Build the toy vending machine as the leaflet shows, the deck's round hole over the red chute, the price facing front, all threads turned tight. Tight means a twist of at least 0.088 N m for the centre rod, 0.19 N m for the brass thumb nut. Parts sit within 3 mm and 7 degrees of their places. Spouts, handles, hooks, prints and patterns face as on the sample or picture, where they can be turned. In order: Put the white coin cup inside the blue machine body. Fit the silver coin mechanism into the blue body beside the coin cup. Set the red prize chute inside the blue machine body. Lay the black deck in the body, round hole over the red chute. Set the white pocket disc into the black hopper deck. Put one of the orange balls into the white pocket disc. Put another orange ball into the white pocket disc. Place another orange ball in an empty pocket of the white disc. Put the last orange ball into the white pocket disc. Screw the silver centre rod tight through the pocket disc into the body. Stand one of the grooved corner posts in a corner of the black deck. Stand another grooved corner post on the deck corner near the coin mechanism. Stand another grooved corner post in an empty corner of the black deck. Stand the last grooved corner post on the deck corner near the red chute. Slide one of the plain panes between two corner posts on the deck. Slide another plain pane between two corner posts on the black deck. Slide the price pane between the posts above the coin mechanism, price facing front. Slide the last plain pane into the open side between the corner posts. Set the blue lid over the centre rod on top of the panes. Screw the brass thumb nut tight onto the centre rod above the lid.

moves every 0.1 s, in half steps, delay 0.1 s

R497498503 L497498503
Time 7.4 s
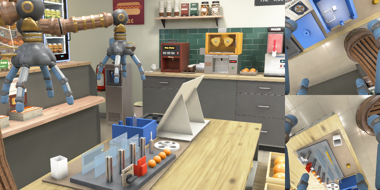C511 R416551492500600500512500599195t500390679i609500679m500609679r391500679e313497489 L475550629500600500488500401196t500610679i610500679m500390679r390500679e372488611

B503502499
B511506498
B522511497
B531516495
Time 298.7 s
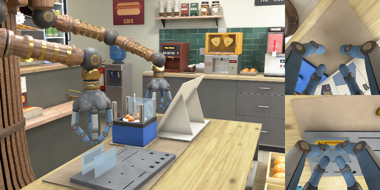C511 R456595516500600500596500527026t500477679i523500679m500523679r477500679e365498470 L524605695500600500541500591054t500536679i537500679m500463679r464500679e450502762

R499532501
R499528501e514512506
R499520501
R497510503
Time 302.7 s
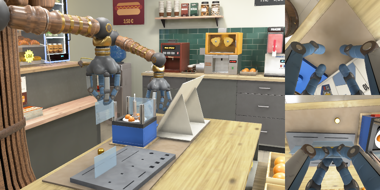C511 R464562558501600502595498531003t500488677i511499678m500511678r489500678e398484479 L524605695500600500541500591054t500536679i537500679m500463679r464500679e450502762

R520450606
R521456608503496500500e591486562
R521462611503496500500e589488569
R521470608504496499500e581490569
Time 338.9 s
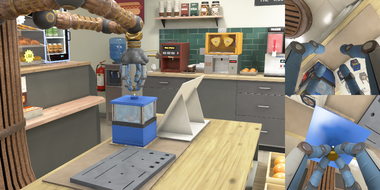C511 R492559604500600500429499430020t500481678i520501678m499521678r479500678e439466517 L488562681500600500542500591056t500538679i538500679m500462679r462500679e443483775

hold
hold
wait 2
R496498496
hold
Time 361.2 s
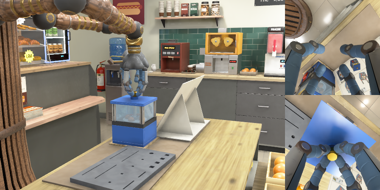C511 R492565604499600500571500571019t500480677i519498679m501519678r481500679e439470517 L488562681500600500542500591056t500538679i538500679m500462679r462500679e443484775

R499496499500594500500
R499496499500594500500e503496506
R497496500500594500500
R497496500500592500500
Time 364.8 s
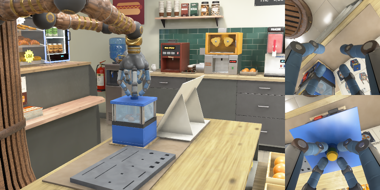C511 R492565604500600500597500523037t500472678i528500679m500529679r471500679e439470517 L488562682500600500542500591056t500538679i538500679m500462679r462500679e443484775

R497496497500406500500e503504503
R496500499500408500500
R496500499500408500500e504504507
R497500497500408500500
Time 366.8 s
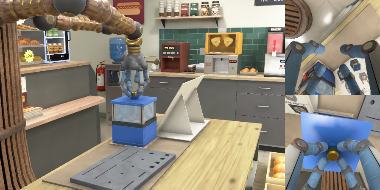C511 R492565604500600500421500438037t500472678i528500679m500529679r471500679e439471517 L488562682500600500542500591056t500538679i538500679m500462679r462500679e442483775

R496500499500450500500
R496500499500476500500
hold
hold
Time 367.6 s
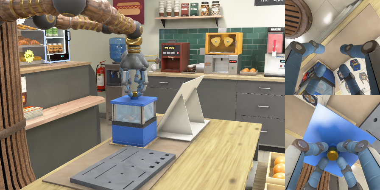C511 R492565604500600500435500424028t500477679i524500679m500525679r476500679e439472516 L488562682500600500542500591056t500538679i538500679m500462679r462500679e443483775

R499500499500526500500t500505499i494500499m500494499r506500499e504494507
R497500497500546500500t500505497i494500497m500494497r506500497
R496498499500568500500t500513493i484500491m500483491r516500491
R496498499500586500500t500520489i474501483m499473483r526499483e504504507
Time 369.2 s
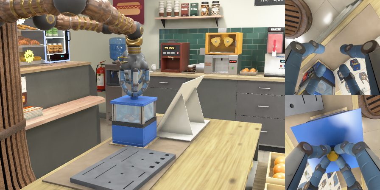C511 R492566604499600500507500600019t500481678i520499678m501521678r481501677e439470517 L488562681500600500542500591056t500538679i538500679m500462679r462500679e442483775

R497496500499592499500
R497496500500594497500e501504501
R499496501501594499500i471504481m496470480r529496481e501500501
R499496501500594500500e504500507
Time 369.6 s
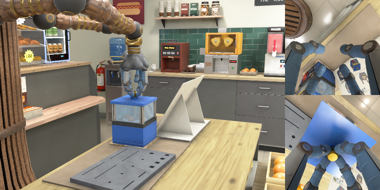C511 R492566604500600500571500570019t500481678i520500678m501520678r481500677e439470517 L488562682500600500542500591056t500538679i538500679m500462679r462500679e442483775

R499496501500594500500
R500496500501592499500e500502500
R499496499501592499500
R499496499500594500500e501500501
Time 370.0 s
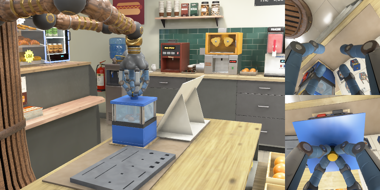C511 R491566604500600500600500506019t500481678i520500677m500521678r480500677e439470517 L488562682500600500542500591056t500538679i538500679m500462679r462500679e443483775

R499496499500594500500
R499496499499592499500e503496506
R499496499500592497500
R499496499501594499500e500498500
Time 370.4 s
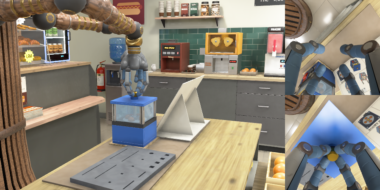C511 R492566604500600500579500439020t500481678i519500677m500521678r480500678e439469517 L488562682500600500542500591056t500538679i538500679m500462679r462500679e442484775

R499496499500594500500
R499496499500592500500
R499496499501592499500e500500500
R497496497499588499500
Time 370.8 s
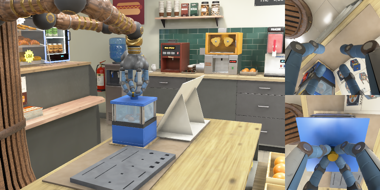C511 R492566604500600500519500402019t500481678i519500677m500521678r480500678e439469517 L488562682500600500542500591056t500538679i538500679m500462679r462500679e443483775

R497496497499568499500
R497496497500544500500
R497496497500522500500i472503482
Rt500518489i476503485m497474483r525497484e504494507
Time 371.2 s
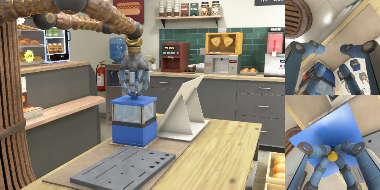C511 R492566604500600500482500402019t500481678i519500677m500521678r480500678e439469517 L488562682500600500542500591056t500538679i538500679m500462679r462500679e442483775

Rt500514492i481503489m497479487r521497488
Rt500515491i480503488m497477486r522497487
Rt500512493i484502491m498482490r517498490
R497496497500502500500t500504498i495501497m499494497r505499497
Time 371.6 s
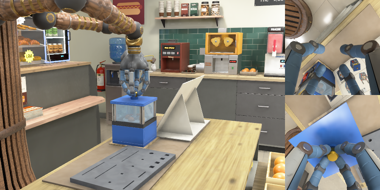C511 R492566604500600500482500402020t500481678i520500678m500521678r480499678e439468517 L488562682500600500542500591056t500538679i538500679m500462679r462500679e442483775

Rt500499500i501500500m500501500r499500500
Rt500499500i501500500m500501500
R496498499500490500500t500499500i501500500m500502500r499500500
R496498499500468500500t500498499i502500499m500502499r499500499
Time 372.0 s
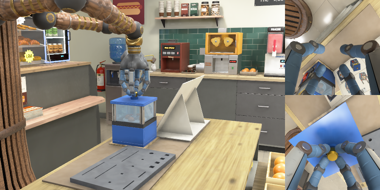C511 R492565604500600500484500401025t500479679i522500678m500523678r478499678e439468517 L488562682500600500542500591056t500538679i538500679m500462679r462500679e443483775

R497498500501448499500t500494499i505500499m500505499r495500499
R499498499501428499500t500493499i507500500m500505500r493501500e501506501
R497498497500414500500t500495501
R496500499500408500500t500498501i503500501r498501501e504502507
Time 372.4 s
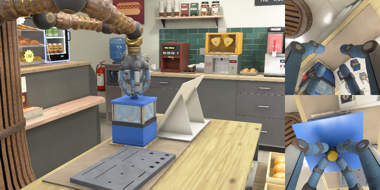C511 R492565604500600500536500407036t500472678i528500678m500528678r472500678e439469517 L488562682500600500542500591056t500538679i538500679m500462679r462500679e443483775

R496500499500406500500i500500501r500500501
R499498499500406500500e501504501
R499498499500408500500
R497498497500408500500e501504501
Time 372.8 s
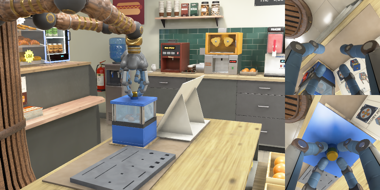C511 R492565604500600500589500454037t500472679i528500679m500528678r472500679e439469517 L488562682500600500542500591056t500538679i538500679m500462679r462500679e443483775

R497498497500408500500
R497498497500408500500e501506501
R496500499500408500500
R497500500500408500500m500500501e504502507
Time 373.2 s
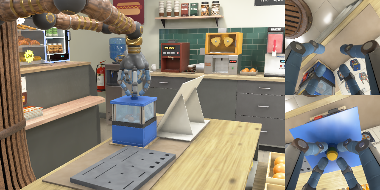C511 R492565604500600500597500523037t500472679i528500679m500528678r472500679e439470517 L488562682500600500542500591056t500538679i538500679m500462679r462500679e443483775

R497500500500408500500
R499496499500406500500e501504501
R497496497500406500500
R497500497500408500500e503508503
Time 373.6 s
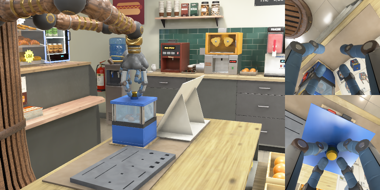C511 R492565604500600500558500582037t500472679i528500679m500528679r472500679e439470517 L488562682500600500542500591056t500538679i538500679m500462679r462500679e443483775

R497500497500408500500
R497498497500408500500e504500507
R496500499500408500500
R497498500500408500500e504504507
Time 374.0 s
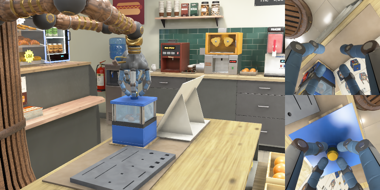C511 R492565604499600500490500599037t500472679i528500679m500528679r472500679e439471517 L488562682500600500542500591056t500538679i538500679m500462679r462500679e443484775

R499498499500408500500
R497498497500406500500e501502501
R496498499501406499500
R496498499501408499500e501504501
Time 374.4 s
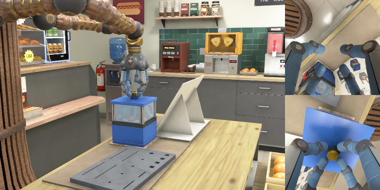C511 R492565604500600500427500568037t500472679i528500679m500528679r472500679e439471517 L488562682500600500542500591056t500538679i538500679m500462679r462500679e443483775

R497500497500408500500
R499498499500408500500e504500507
R497500500500408500500
R496498499501408499500e501506501
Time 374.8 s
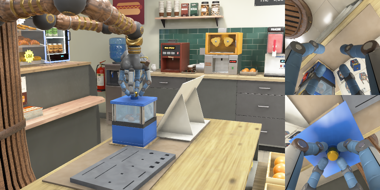C511 R492566604499600500400499503037t500472679i528500679m500528679r472500679e439471517 L488562682500600500542500591056t500538679i538500679m500462679r462500679e443484775

R497498497501408499500
R497498497500408500500e501504501
R496500499500412500500
R499498499500428500500e501502501
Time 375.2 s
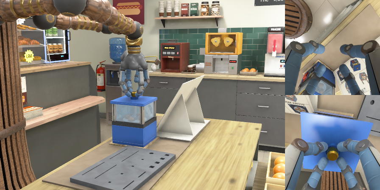C511 R492565604500600500422500438037t500472679i528500679m500528679r472500679e439471517 L488562682500600500542500591056t500538679i538500679m500462679r462500679e443483775

R499498499500450500500
R499498499501474499500
R496500499
hold
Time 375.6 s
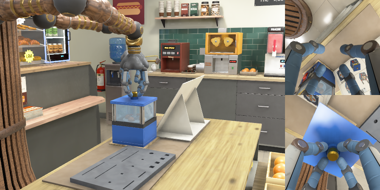C511 R492566604500600500439500421037t500472679i528500679m500528679r472500679e439471516 L488562682500600500542500591056t500538679i538500679m500462679r462500679e443483775

hold
R497498497500504500500t500504500i496500500m500496500r504500500
R497498497500508500500t500510500i491500500m500495500r510500500
R499498499500508500500t500505500i495500500m500494500r505500500
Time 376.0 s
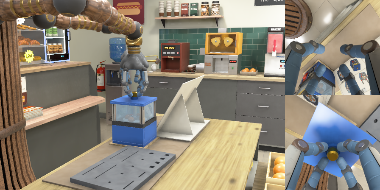C511 R492565604500600500436500423031t500475679i525500679m500526679r475500679e439472516 L488562682500600500542500591056t500538679i538500679m500462679r462500679e442483775

R497498500500508500500t500505500i494500500m500494500r506500500
R496498499500508500500t500500499i499500500m500494500r501500500
R497498497500510500500t500506497i492500496m500492496r509500496
R499500499500526500500t500515491i478500487m500480487r522500487
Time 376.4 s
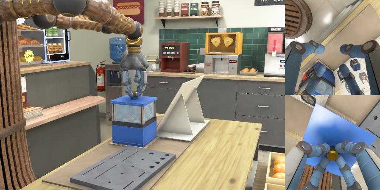C511 R492565604500600500431500427025t500478679i522500680m500522680r478500680e439472516 L488562682500600500542500591056t500538679i538500679m500462679r462500679e443483775

R497500500500546500500t500523486i468501478m500470478r533500478e504500507
R497498500499568499500t500522487m500470480r532499479
R496496499499586499500t500524485i465501476m499466477r535499476
R496496499500592500500t500525484i464502474m499465475r536498474e501502501
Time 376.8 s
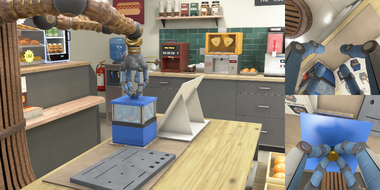C511 R492566604500600499405500469021t500481678i521498678m502521678r480502678e439472517 L488562682500600500542500591056t500538679i538500679m500462679r462500679e442483775

R497496497500592500500t500524485m497465475r535497475
R497496497500592500500m496466476r534496476e501504501
R496494499500592500500i464504475m495466476r534495476
R496496499500592500500e501504501
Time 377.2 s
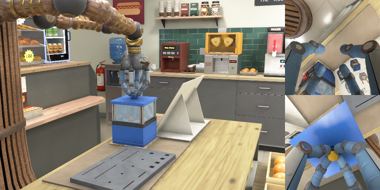C511 R492566604500600500408500539020t500481677i521498678m502521678r481502678e439472517 L488562682500600500542500591056t500538679i538500679m500462679r462500679e442483775

R496496499500594500500
R496496499500594500500i464505475r534494477e503502506
R496494499500592500500
R497494500500592500500e501504501
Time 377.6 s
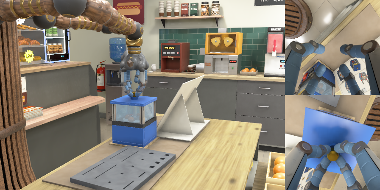C511 R492566604500600500456500590020t500481678i521498678m502521678r481502678e439473516 L488562682500600500542500591056t500538679i538500679m500462679r462500679e442483775

R497496500500592500500i464506475m495467477r534494476
R497496500500592500500e503502506 Le504502496
R497496500500592500500t501523486i465506476r533493477
R497496500500592500500e501504501
